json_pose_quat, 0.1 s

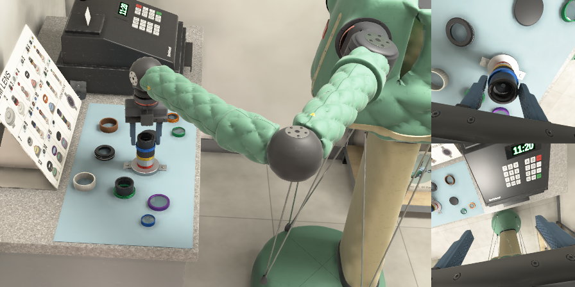R 637 -88 471, 0 0 -100, 0 -100 0, 110. L 662 381 96, 0 0 -100, -98 -18 0, 55. Camera 501 1866 1214, -2 -80 -60, -100 -4 8
{"right": {"position": [0.637, -0.088, 0.471], "rotation": [0.001, 1.000, 0.000, -0.001], "gripper": 0.110}, "left": {"position": [0.662, 0.381, 0.096], "rotation": [0.001, -0.767, 0.641, 0.001], "gripper": 0.055}}

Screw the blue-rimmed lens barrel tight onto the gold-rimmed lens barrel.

{"right": {"rotation": [0.000, 1.000, 0.000, 0.000]}, "left": {"position": [0.662, 0.382, 0.097], "rotation": [0.000, -0.892, 0.452, 0.001]}}
